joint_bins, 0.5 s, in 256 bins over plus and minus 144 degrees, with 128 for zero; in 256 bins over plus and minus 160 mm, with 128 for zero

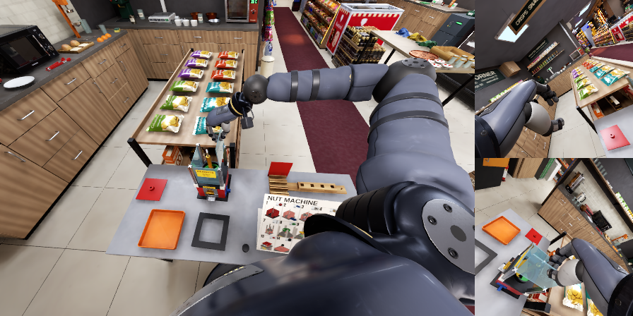R joints 102 58 -108 113 93 -39 -7, 514 -155 417, 11 3 -99, 50 86 8, 0, tips 15 39 124, 23 54 125, 7 52 126, -10 43 56, -22 42 51. L joints -45 70 64 126 98 -41 -9, 459 370 561, 52 -25 -82, -74 35 -57, 35, tips 15 -22 124, 24 -71 125, 7 -71 125, -10 -40 66, -22 -39 59. Torso joints 880. Base. Head -27 52. Camera 117 -33 824, 55 -28 -79, -45 -89 0

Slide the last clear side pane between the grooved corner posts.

125 127 130 123 137 127 119 0 128 128 128 128 128 128 128 128 128 128 128 128 128 128 128 128 128 128 128 128 128 128 91 128 128 128 128 128 128 128 128 128 128 128 128 128 128 128 128 128 128 128 128 128
